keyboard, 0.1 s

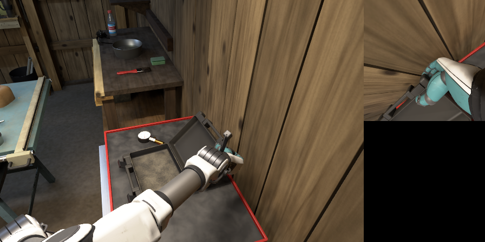R 155 617 632, -11 38 92, 81 58 -14, 56, tips 15 13 124, 24 84 125, 6 84 125, -10 40 65. Camera 1731, 0 61 79, 100 0 0

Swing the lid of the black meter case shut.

> a8 r8 s3 k1 q1 l3 x17 thumb 0 -3 0 index 0 2 0 middle 0 2 0 ring 0 0 1
